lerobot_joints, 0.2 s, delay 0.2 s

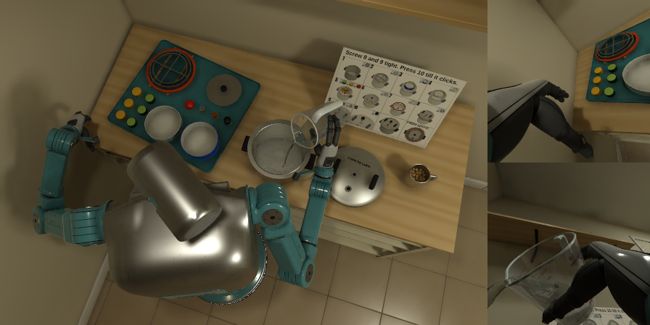R joints -34 10 34 120 17 38 40, 322 -450 259, 100 1 5, -5 -37 93, 96, tips 17 -15 122, 21 104 124, 4 102 125. L joints 18 47 3 133 38 -103 35, 418 350 202, 0 1 -100, -99 -17 0, 96, tips 15 12 123, 21 -106 124, 4 -106 125. Torso joints 369. Base. Camera -137 -198 1395, 30 1 -95, -11 -99 -5
{"right_j1.pos": -34.3, "right_j2.pos": 9.6, "right_j3.pos": 33.8, "right_j4.pos": 119.8, "right_j5.pos": 17.2, "right_j6.pos": 38.3, "right_j7.pos": 39.9, "right_grip.pos": 100, "right_thumb_x.pos": 16.9, "right_thumb_y.pos": -15.1, "right_thumb_z.pos": 121.9, "right_index_x.pos": 20.7, "right_index_y.pos": 103.7, "right_index_z.pos": 123.8, "right_middle_x.pos": 3.7, "right_middle_y.pos": 101.8, "right_middle_z.pos": 125.3, "left_j1.pos": 18.1, "left_j2.pos": 46.8, "left_j3.pos": 2.6, "left_j4.pos": 133.2, "left_j5.pos": 38.5, "left_j6.pos": -102.7, "left_j7.pos": 35.3, "left_grip.pos": 100, "left_thumb_x.pos": 15.2, "left_thumb_y.pos": 12.0, "left_thumb_z.pos": 123.1, "left_index_x.pos": 21.2, "left_index_y.pos": -105.6, "left_index_z.pos": 124.2, "left_middle_x.pos": 4.1, "left_middle_y.pos": -106.2, "left_middle_z.pos": 125.3, "t1.pos": 369.1, "forward.pos": 0.0, "left.pos": 0.0, "turn_left.pos": 0.0}

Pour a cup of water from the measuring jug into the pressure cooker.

{"right_j1.pos": -34.3, "right_j2.pos": 10.0, "right_j3.pos": 34.2, "right_j4.pos": 120.2, "right_j5.pos": 15.9, "right_j6.pos": 40.8, "right_j7.pos": 38.9, "right_grip.pos": 92, "right_thumb_x.pos": 16.5, "right_thumb_y.pos": 26.6, "right_thumb_z.pos": 125.8, "right_index_x.pos": 20.5, "right_index_y.pos": 70.4, "right_index_z.pos": 126.1, "right_middle_x.pos": 4.5, "right_middle_y.pos": 75.5, "right_middle_z.pos": 123.5, "left_j1.pos": 18.1, "left_j2.pos": 46.8, "left_j3.pos": 2.7, "left_j4.pos": 133.2, "left_j5.pos": 38.5, "left_j6.pos": -102.6, "left_j7.pos": 35.3, "left_grip.pos": 100, "left_thumb_x.pos": 15.2, "left_thumb_y.pos": 12.0, "left_thumb_z.pos": 123.1, "left_index_x.pos": 21.2, "left_index_y.pos": -105.6, "left_index_z.pos": 124.2, "left_middle_x.pos": 4.1, "left_middle_y.pos": -106.2, "left_middle_z.pos": 125.3, "t1.pos": 369.2, "forward.pos": 0.0, "left.pos": 0.0, "turn_left.pos": 0.0}
